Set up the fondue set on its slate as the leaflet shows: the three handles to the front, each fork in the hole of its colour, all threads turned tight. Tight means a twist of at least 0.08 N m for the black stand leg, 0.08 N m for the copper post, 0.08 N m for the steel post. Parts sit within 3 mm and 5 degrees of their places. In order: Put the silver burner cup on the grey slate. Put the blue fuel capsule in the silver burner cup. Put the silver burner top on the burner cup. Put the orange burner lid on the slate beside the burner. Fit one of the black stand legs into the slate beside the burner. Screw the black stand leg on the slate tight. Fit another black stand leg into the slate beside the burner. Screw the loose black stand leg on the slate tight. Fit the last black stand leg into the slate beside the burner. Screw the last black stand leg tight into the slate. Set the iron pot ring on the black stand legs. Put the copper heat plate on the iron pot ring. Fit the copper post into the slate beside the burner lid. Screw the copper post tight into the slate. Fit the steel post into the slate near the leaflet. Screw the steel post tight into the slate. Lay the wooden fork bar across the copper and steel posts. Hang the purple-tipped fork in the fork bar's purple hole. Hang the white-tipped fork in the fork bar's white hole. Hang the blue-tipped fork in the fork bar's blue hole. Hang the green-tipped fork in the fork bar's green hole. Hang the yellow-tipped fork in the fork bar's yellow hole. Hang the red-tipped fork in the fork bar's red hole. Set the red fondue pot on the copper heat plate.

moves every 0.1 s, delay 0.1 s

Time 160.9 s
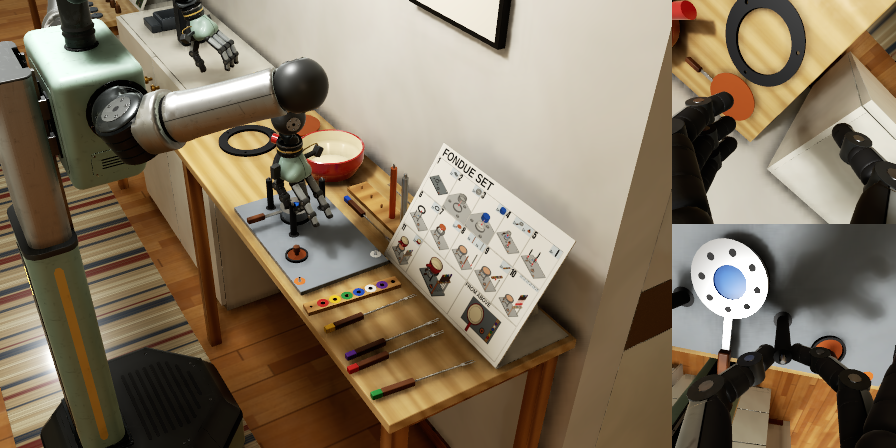C536 R470756626499600499567500426010t500484644i523596635m500512645r477597634e481648563 L409729769533594491415533541088t500554645i523448647m500448647r477448647e314668759

R499501498500557499500i500493505m500479490r500493505
R500501498500558500500r500493504e501504498
R500501498500558500500t500516493m500480490r500493504
R500501498500558499500t500515494i500496502m500480491r500493504
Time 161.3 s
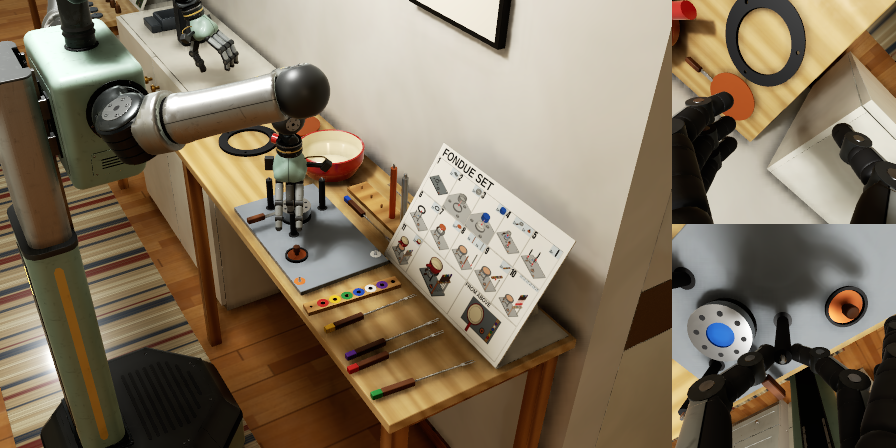C536 R469756626499600499487499401010t500484644i523589640m500512645r477589639e482651562 L409729769533594491415533541088t500554645i523448647m500448647r477448647e314668759

R500501498500557499500i500496502r500493504e501503498
R499501498500558500500i500495503m500481491r500493504
R499501498500558500500i500495503r500494503
R499501497500558500500e501504498
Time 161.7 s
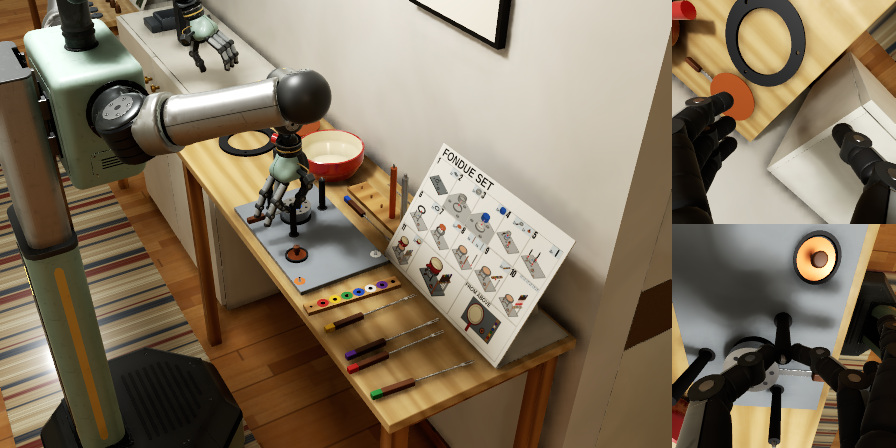C536 R469756626500600499416499446010t500484644i523584642m500512646r477581644e482653561 L409729769533594491415533541088t500554645i523448647m500448647r477448647e314668759

R499501497500558500500
R499501497500558500500t500514494i500499500m500482492r500498500e500502500
R499501497500558500500
R499501497500558500500m500483492
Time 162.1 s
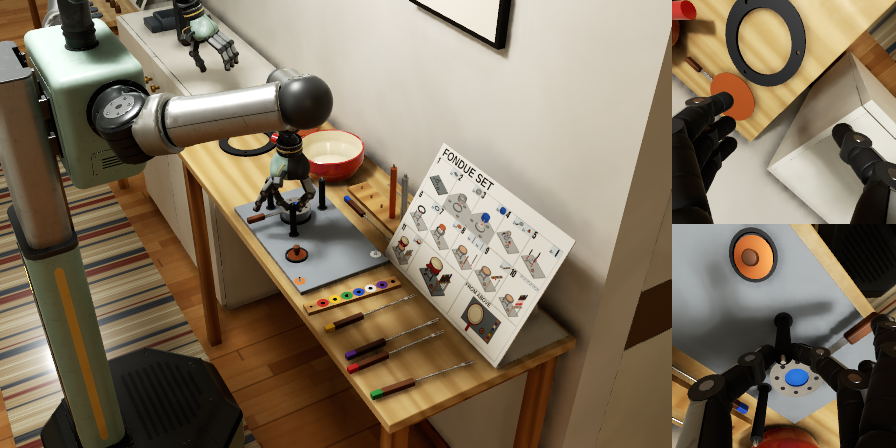C536 R470756626500600499404500529010t500485644i523581644m500512646r477578645e483655561 L409729769533594491415533541088t500554645i523448647m500448647r477448647e314668759

R499501497500559500500i500498501e501505499
R499501498500558500500e499496504
R498501498500558500500e498491505
R498501498500558500500
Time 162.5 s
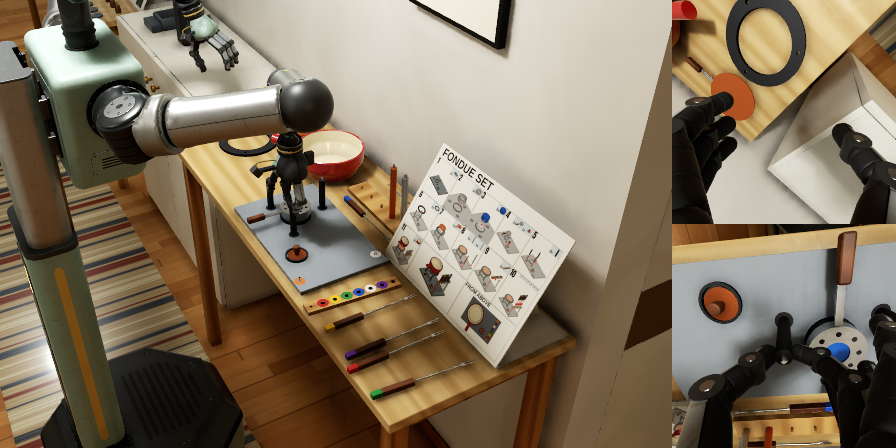C536 R470756626500600499461501592010t500485644i523579645m500513646r477577645e483657560 L409729769533594491415533541088t500554645i523448647m500448647r477448647e314668759

R499501498500558500500e500501500
R499501498500558500500
R499501498500557500500
R499501499500545500500e501502500
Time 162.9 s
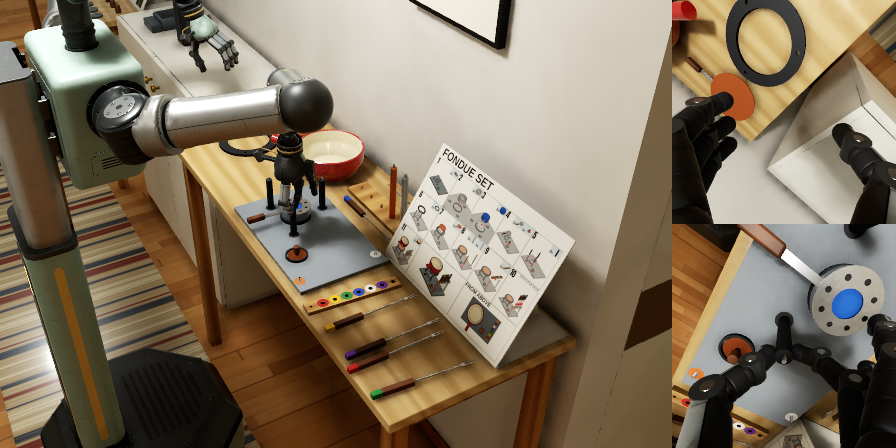C536 R470756626500600499545501589010t500485644i523579645m500513646r477577645e483657560 L409729769533594491415533541088t500554645i523448647m500448647r477448647e314668759

R499501499500531500500
R499501499500516500500
hold
R499501499500501500500
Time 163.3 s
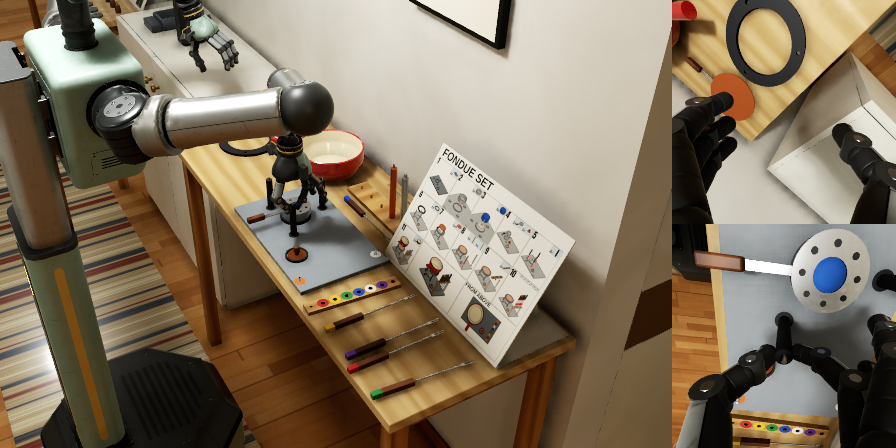C536 R470756626500600499576501565010t500485644i523579645m500513646r477577645e483658560 L409729769533594491415533541088t500554645i523448647m500448647r477448647e314668759

hold
hold
R499500499t500510496m500486494
R499500499500498500500t500503499m500495498
R499500499500489500500t500499500m500500501
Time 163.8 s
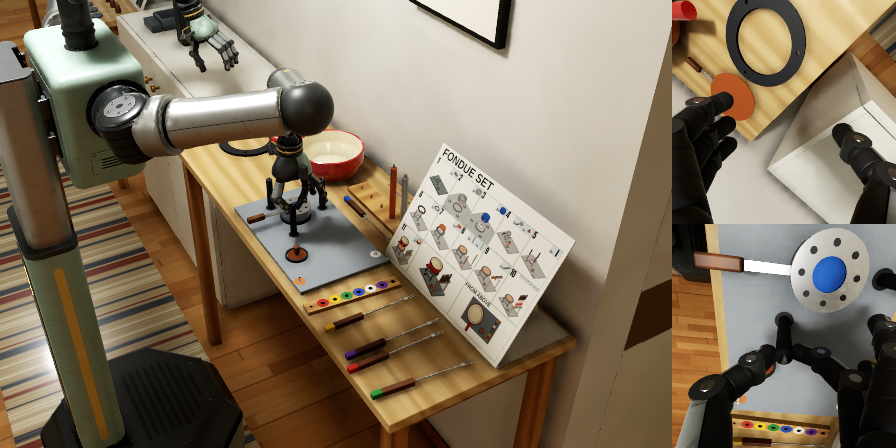C536 R470756626500600499576501565010t500485644i523579645m500513646r477577645e483658560 L409729769533594491415533541088t500554645i523448647m500448647r477448647e314668759

R499500499500477500500m500501500
R499500499500462500500t500499500e499494502
R499501499500449500500t500499500m500500499
R499501499500444501500t500498500i500503499m500501500r500503499e499493501
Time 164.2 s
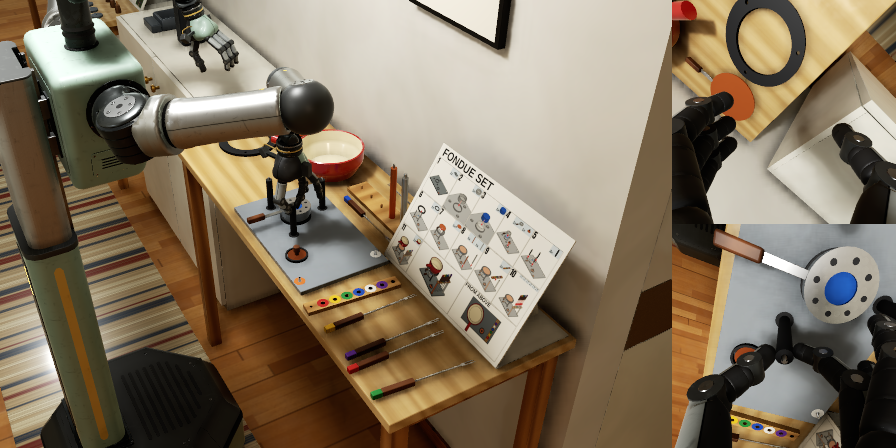C536 R470755626500600499550501587014t500484645i523579645m500516647r477577645e483657560 L409729769533594491415533541088t500554645i523448647m500448647r477448647e314668759

R499501499500442501500t500498500m500501500
R500500499500443500500i500502499
R499501498500443500500i500506496m500501500r500508496e498492502
R499501498500443500500t500499500i500510494m500502500r500513493
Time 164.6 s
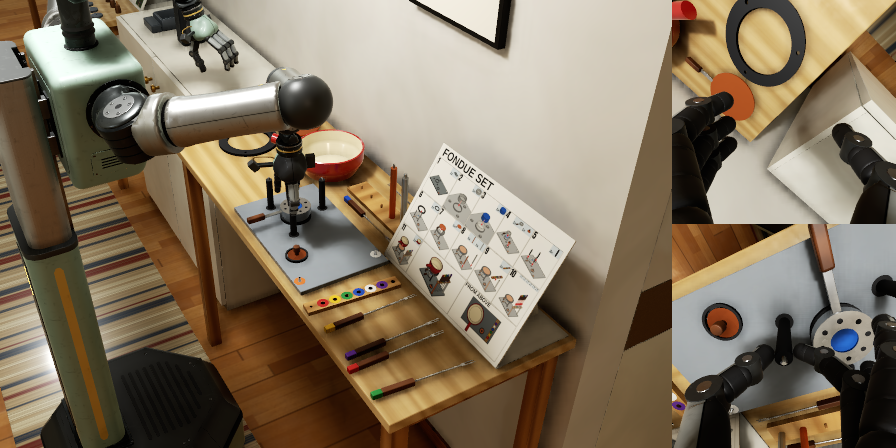C536 R469755626500600499468501595017t500482645i523582644m500516646r477580644e483655561 L409729769533594491415533541088t500554645i523448647m500448647r477448647e314668759

R500500499500442500500t500499500i500513492r500514492
R500501499500443500500t500499500i500513491r500513491e499493502
R500501499500444501500t500499500i500510493r500511492
R499501499500443501500i500508494r500508493
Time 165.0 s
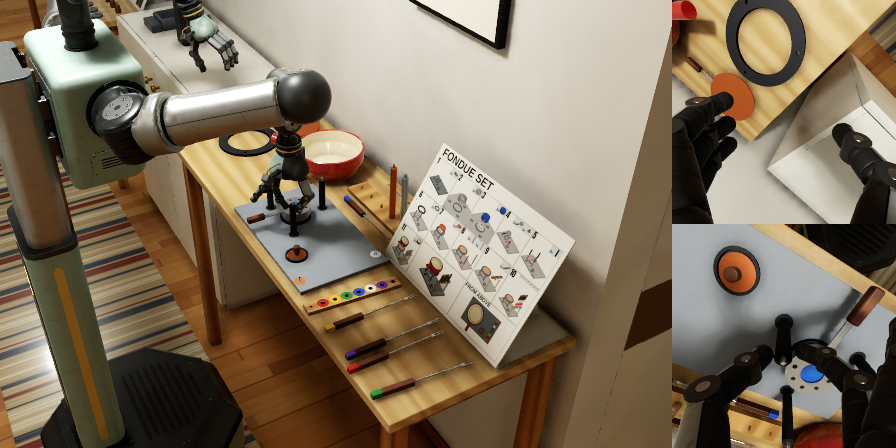C536 R469755626500600499412500547019t500481645i523592638m500518646r477592637e482653562 L409729769533594491415533541088t500554645i523448647m500448647r477448647e314668759

R499501498500443500500i500505495r500505496e498493502
R500501498500443500500i500503497
R500500498500442500500r500503497e497491502
R500500498500442500500
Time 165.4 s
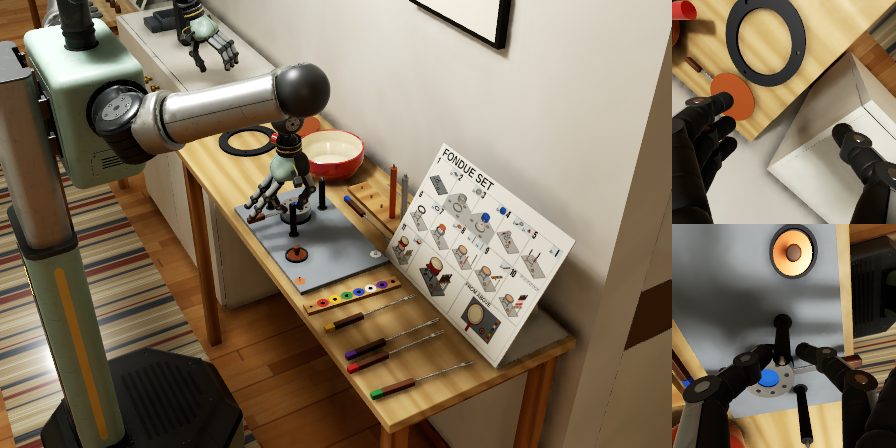C536 R469756626500600499410499456020t500480645i523601630m500518646r477600632e482650562 L409729769533594491415533541088t500554645i523448647m500448647r477448647e314668759

R500501498500443500500
R500501499500444501500e498492503
R500501499500444501500r500502498
R500501499500442500500e501502498
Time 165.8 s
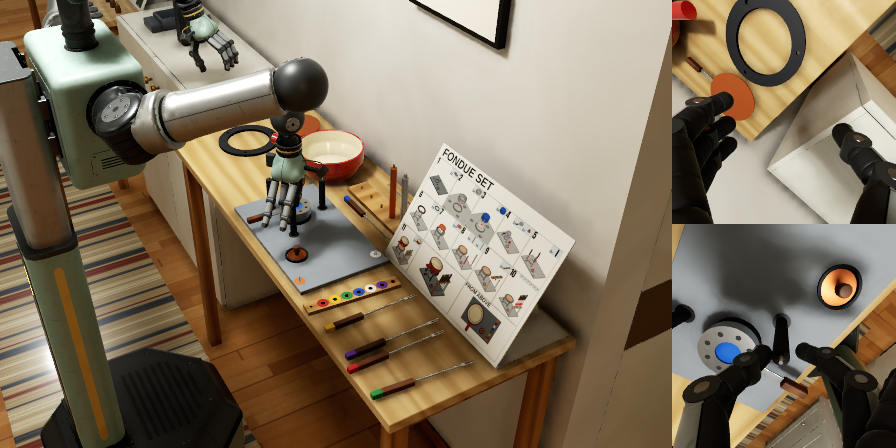C536 R470755626500600499475499403020t500480645i523602629m500518646r477600631e481648563 L409729769533594491415533541088t500554645i523448647m500448647r477448647e314668759

R500501499501442500500
R500501499500443500500r500504496
R500501499500445500500r500504496
R500501499500456500500
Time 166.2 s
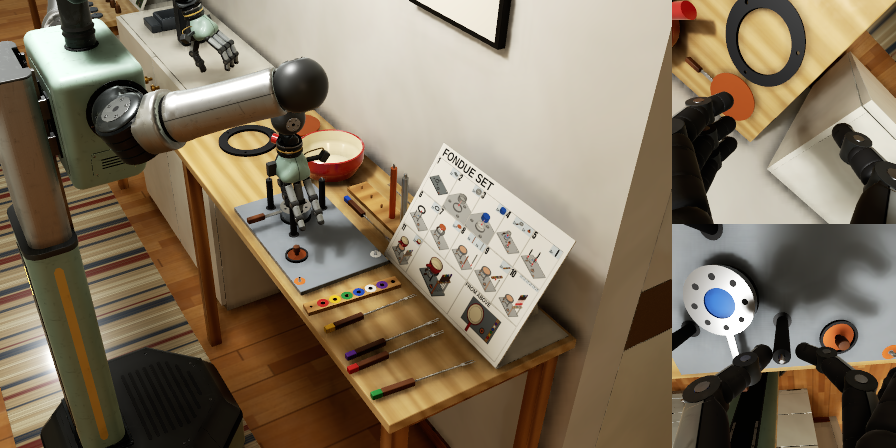C536 R470755626500600499549499413020t500480645i523602629m500518646r477599632e481648563 L409729769533594491415533541088t500554645i523448647m500448647r477448647e314668759

R500500499500470500500
R499500499500483500500
hold
R500501499
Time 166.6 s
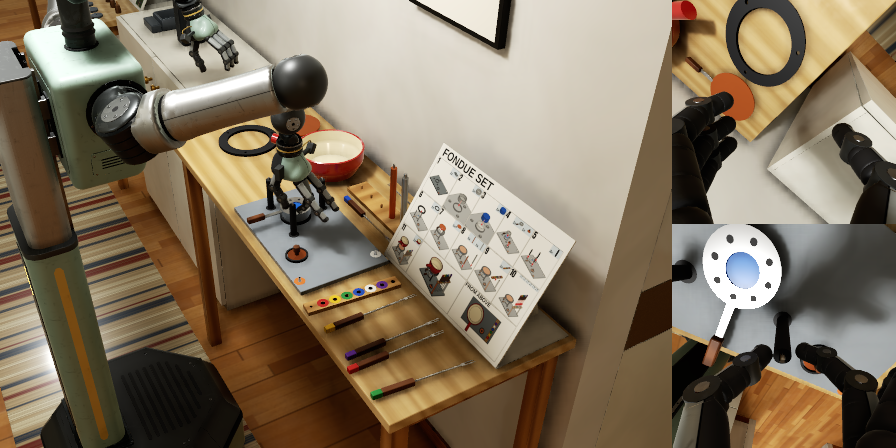C536 R470755626500600499589499455020t500480645i523602629m500518646r477599632e481647564 L409729769533594491415533541088t500554645i523448647m500448647r477448647e314668759

hold
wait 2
Rt500503500m500497500r500503497
R499502499501500501500t500505500m500496500
Rm500496500
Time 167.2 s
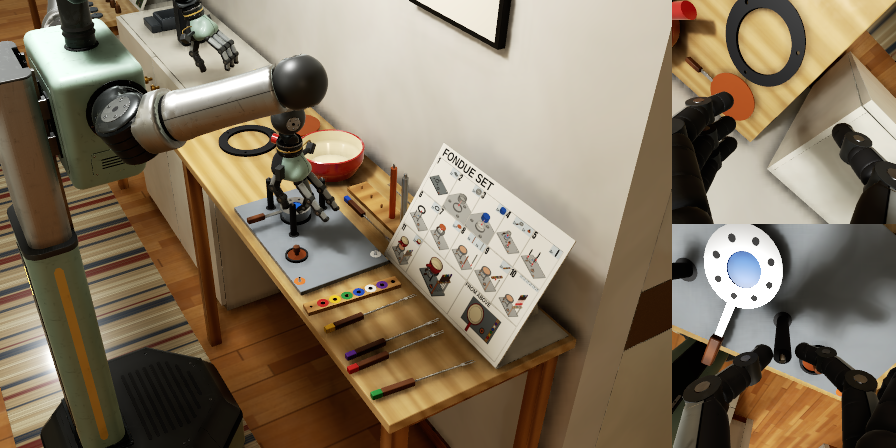C536 R470755626500600499590500455018t500481645i523602629m500517646r477599632e481647564 L409729769533594491415533541088t500554645i523448647m500448647r477448647e314668759

R500501498500502500500t500501500
R500501498500511500500t500506497i500497502m500490496r500502498e499497502
R500501499500523500500t500513494i500494505m500481491r500499501
R500501499500538500500t500514494i500494505m500480491r500496503
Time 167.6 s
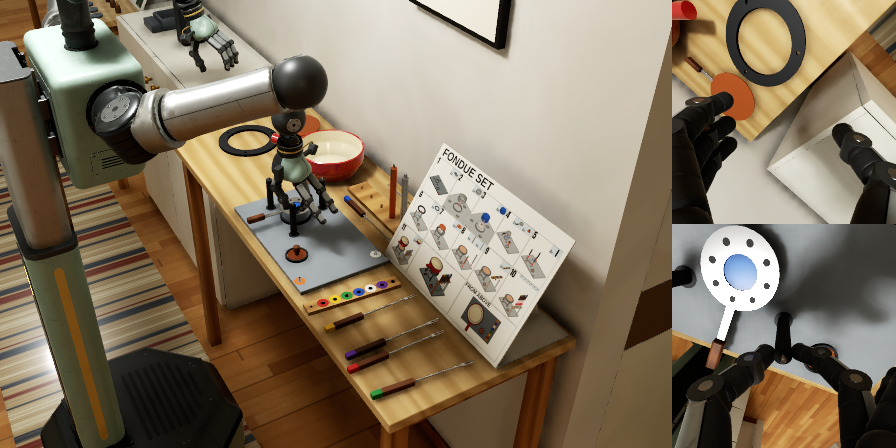C536 R470756626499600499584501446012t500484645i523601630m500513646r477598633e481647563 L409729769533594491415533541088t500554645i523448647m500448647r477448647e314668759

R499501498500551500500i500494505m500481491r500494504
R499501498500557500500t500515494i500494505m500479490r500494504e501505497
R500500498500557500500t500516493i500493505m500478489r500493504
R499500498499557500500i500493504r500493504
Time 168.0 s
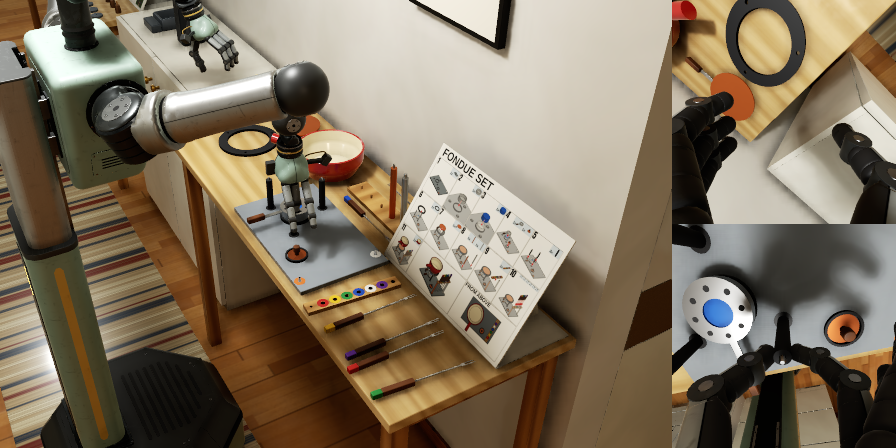C536 R470756626499600500524500403010t500484644i523594636m500512645r477592638e481650562 L409729769533594491415533541088t500554645i523448647m500448647r477448647e314668759

R499501498499557500500i500493504r500493504e501503500
R500501498500557500500i500493504r500493504
R499501498500556500500i500493504r500493504
R499501498500556500500i500493504r500493503e500502501
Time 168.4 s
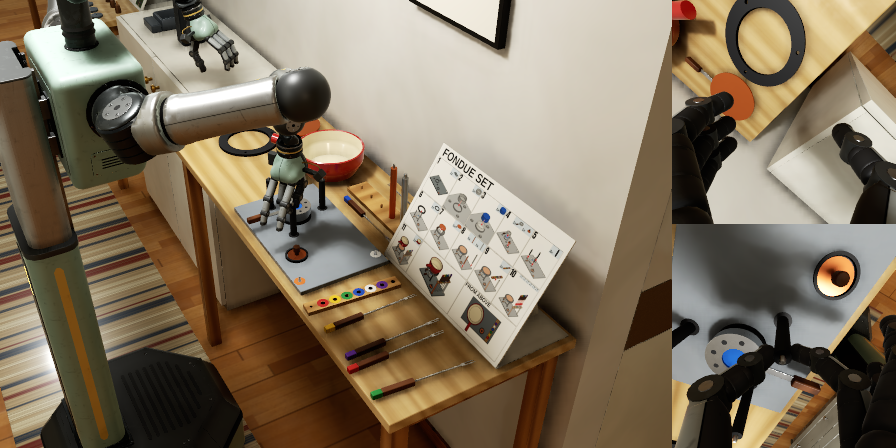C536 R469756626499600500450499413010t500484644i523586641m500512645r477585642e482652561 L409729769533594491415533541088t500554645i523448647m500448647r477448647e314668759

R500501498499558500500i500494503m500479490
R499501498499558500500
R499501498500557500500
R499501497500557500500e500503500
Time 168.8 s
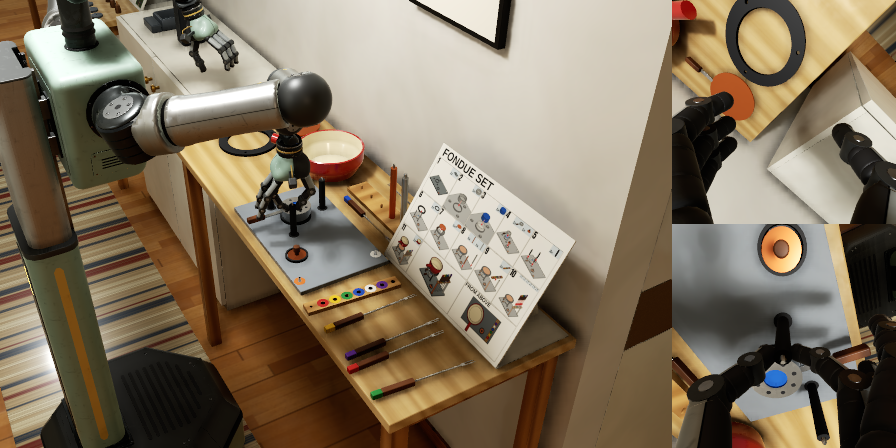C536 R469756626499600499401499490010t500484644i523579645m500512645r477578645e482654561 L409729769533594491415533541088t500554645i523448647m500448647r477448647e314668759

R499501497500558500500
R499501498499558500500
R499501498499557500500e501502501
R499501498500557500500t500514494i500499500m500480490
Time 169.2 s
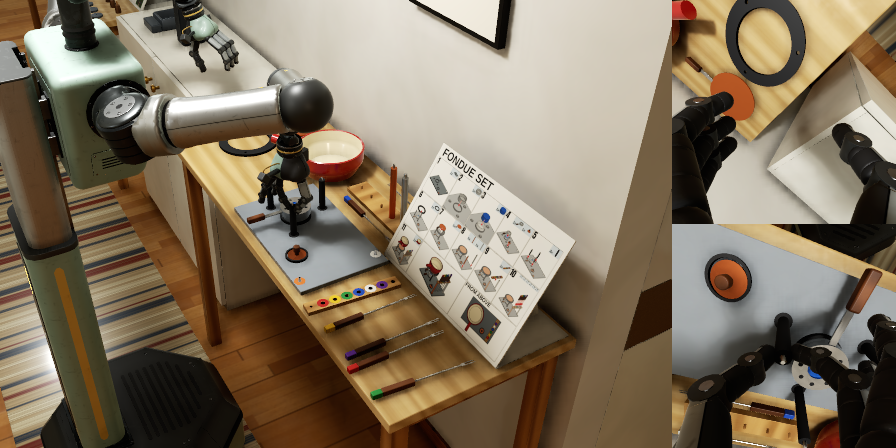C536 R470756626499600499428500569010t500485644i523579645m500512645r477578645e483657560 L409729769533594491415533541088t500554645i523448647m500448647r477448647e314668759

R499501498500557500500e500500499
R499501498500557500500e499493501
R499501498500557500500
R499501498500557500500e500500499
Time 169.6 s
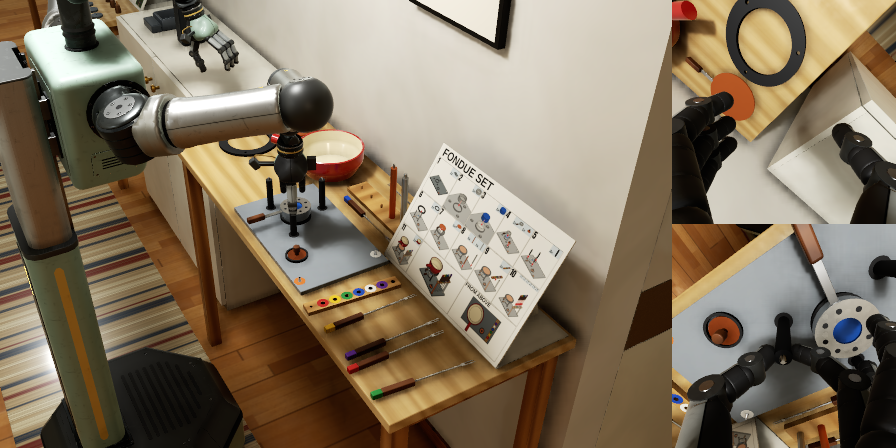C536 R470756626499600499504501600010t500485644i523578645m500512645r477578645e483656560 L409729769533594491415533541088t500554645i523448647m500448647r477448647e314668759

R499501498500556500500
R499501498500545500500
R499501498500531500500
R499501498500516500500e500499500
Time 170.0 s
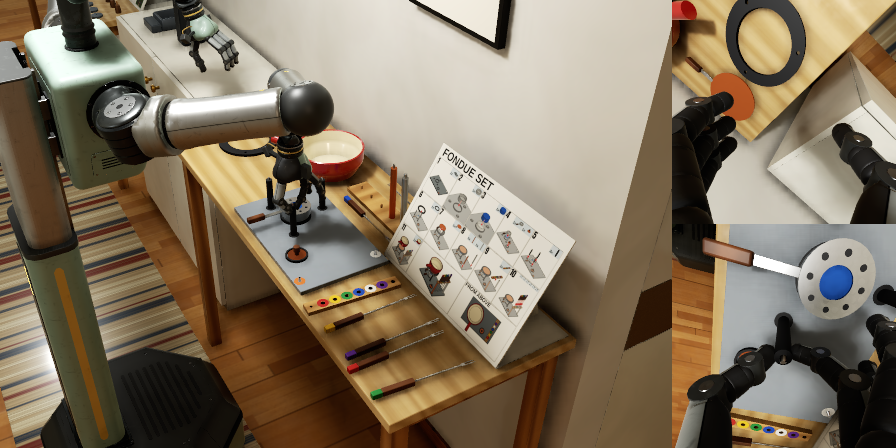C536 R470756626499600499570501571010t500485644i523578645m500512645r477578645e483658560 L409729769533594491415533541088t500554645i523448647m500448647r477448647e314668759

R499501499500505500500
hold
hold
R499500499t500511496m500484493
R499500499500498500500t500504499m500494498
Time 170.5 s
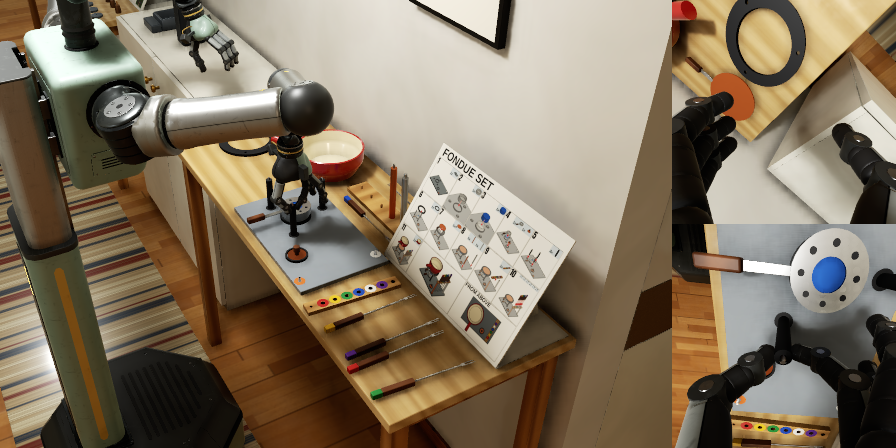C536 R470756626499600499576501565010t500485644i523578645m500512645r477578645e483658560 L409729769533594491415533541088t500554645i523448647m500448647r477448647e314668759

R499500499500489500500t500499500m500501500
R499500499500477500500
R499500499500462500500t500499500e499494501
R499500499501451501500t500499500m500500499
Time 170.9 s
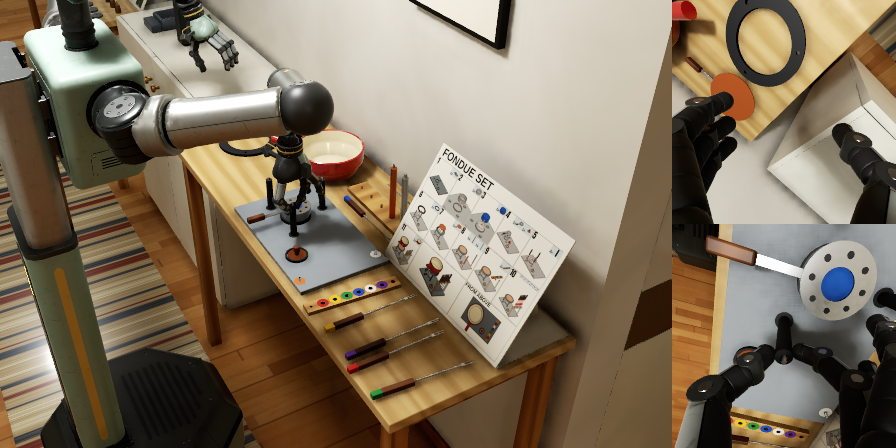C536 R470756626499600499564501577014t500483645i523578645m500515646r477578645e483658560 L409729769533594491415533541088t500554645i523448647m500448647r477448647e314668759

R499501499501446501500t500498500i500502499m500501500r500502499e498491501
R499501499500445500500
R499501499500445499500m500501500
R499501499501444500500i500502499r500502499
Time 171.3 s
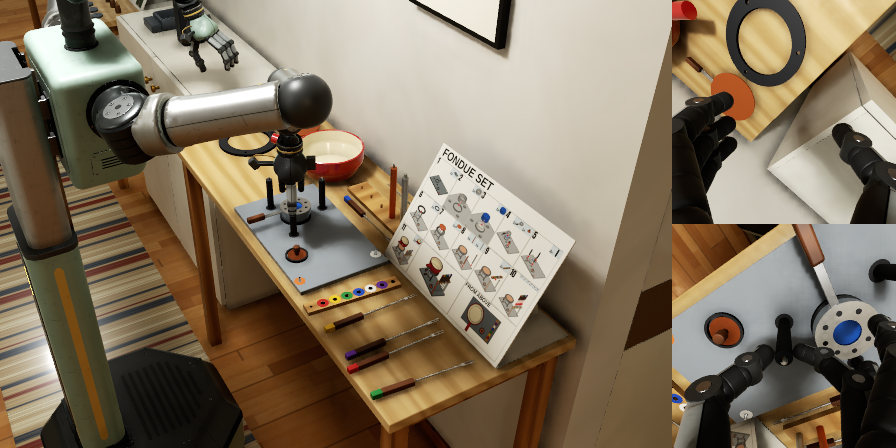C536 R469756626499600499482501598016t500482645i523579644m500516646r477579644e483655561 L409729769533594491415533541088t500554645i523448647m500448647r477448647e314668759

R500501498500445500500i500512494m500501500r500512494e499493500
R500501498500446500500t500499500i500516491m500502500r500516491
R499500498500445500500i500516490r500515491
R499500499501444500500i500512492r500511492e497492503
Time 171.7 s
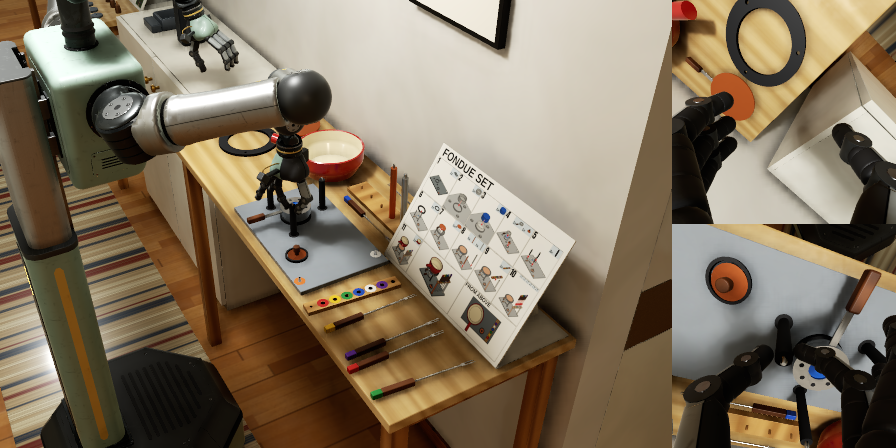C536 R469756626499600499415500553018t500481645i523591638m500517646r477591638e482653561 L409729769533594491415533541088t500554645i523448647m500448647r477448647e314668759

R499501499501445500500i500508494r500508494
R500501498500445500500t500499500i500505496r500506495
R500501498500446500500i500503497m500501500e498492504
R500501498500445500500r500502498
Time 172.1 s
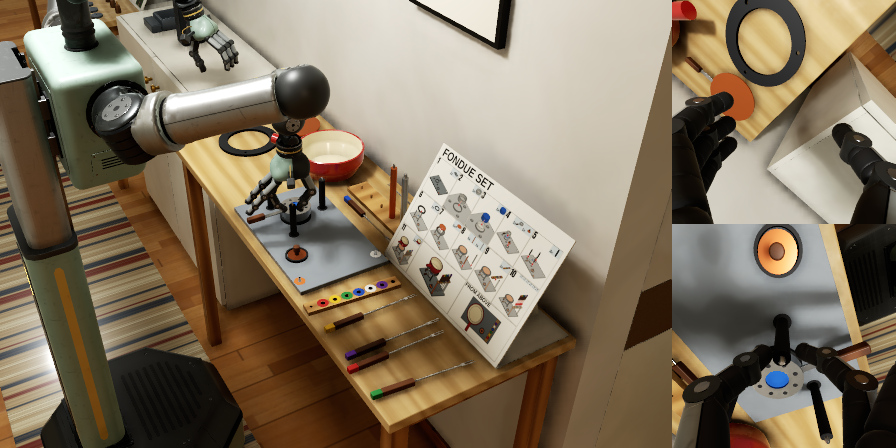C536 R469756626499600499401499484020t500480645i523600631m500518646r477600631e482651562 L409729769533594491415533541088t500554645i523448647m500448647r477448647e314668759

R500501499501445500500
R500501499501444500500r500501499
R500500498500446500500e498492503
R500500498500445500500e499497501
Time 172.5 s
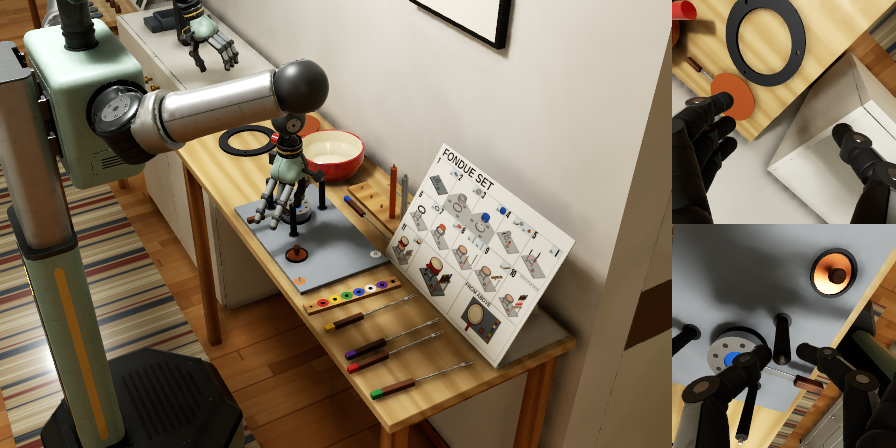C536 R469756626499600499455499411021t500480645i523602629m500519646r477602629e481649562 L409729769533594491415533541088t500554645i523448647m500448647r477448647e314668759

R500501499501445500500
R500501499501445500500
R500501499500446500500
R500501499500444500500
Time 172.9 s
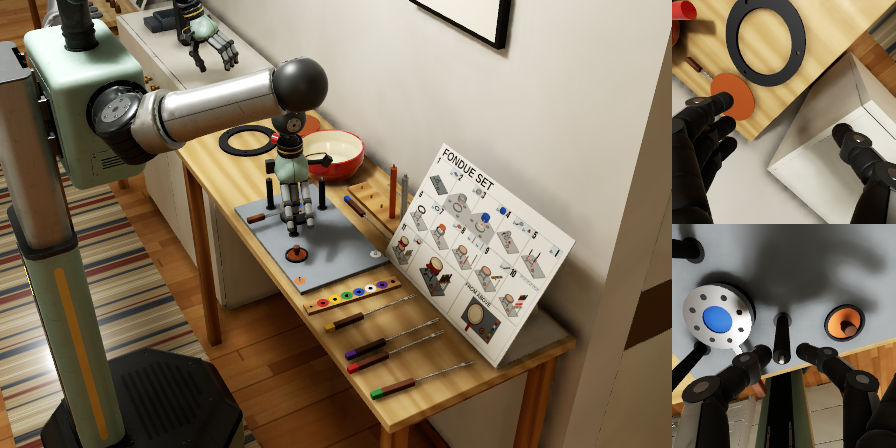C536 R470756626499600499534500406021t500480645i523602629m500519646r477602629e481648562 L409729769533594491415533541088t500554645i523448647m500448647r477448647e314668759

R500501499501444500500e500502500
R500501499501447500500e502507496
R500501499500457500500
R500501499500470500500
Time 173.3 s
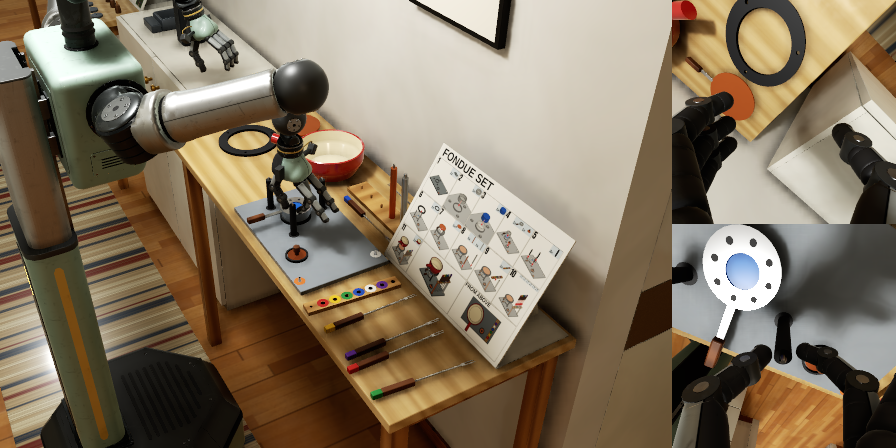C536 R470756626499600499591501459021t500480645i523602629m500519646r477602629e481649562 L409729769533594491415533541088t500554645i523448647m500448647r477448647e314668759

R499500499500484500500
hold
hold
hold
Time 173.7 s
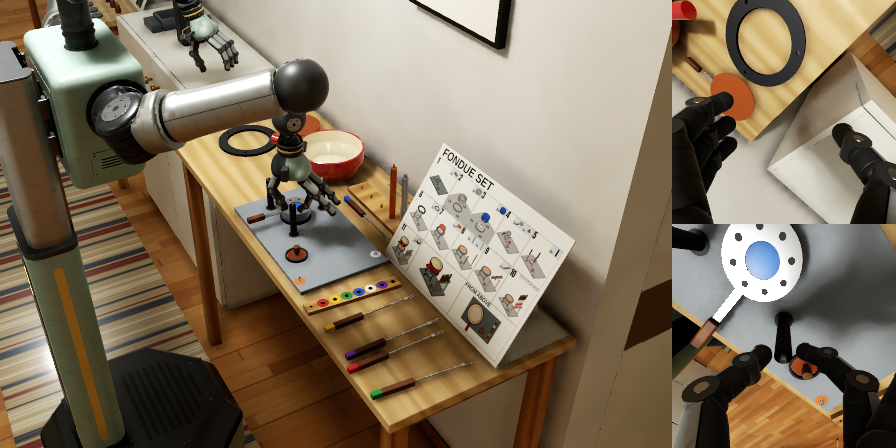C536 R470756626499600499598501479021t500480645i523602629m500519646r477602629e481649563 L409729769533594491415533541088t500554645i523448647m500448647r477448647e314668759

R500502499501500500500t500503500m500498500
R500502499501500499500t500504500m500497500
Rt500504500
R500501499500502500500t500504500m500497500
R500501499500511500500t500499500m500497501
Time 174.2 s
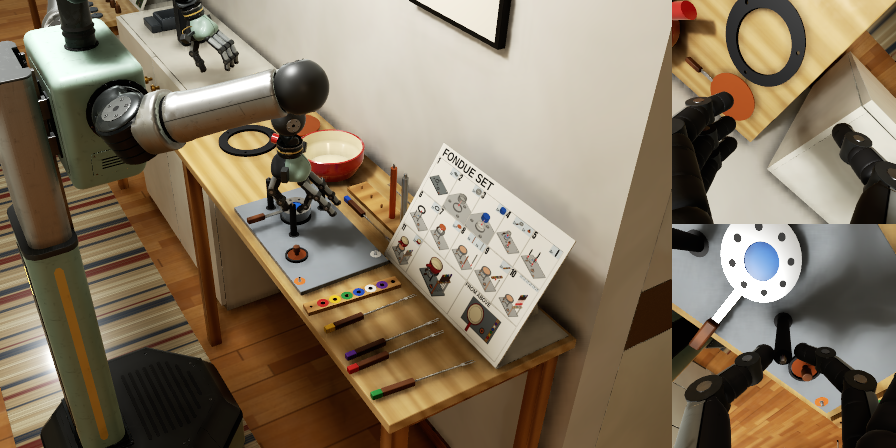C536 R470756626500600500598500479017t500482645i523602629m500517646r477602629e481649563 L409729769533594491415533541088t500554645i523448647m500448647r477448647e314668759

R500501499500523500500t500499500m500497501
R500501498500538500500m500496500
R500501498500549500500t500501500m500497500e500501499
R499501498500554500500t500509497i500498502m500489495r500498502
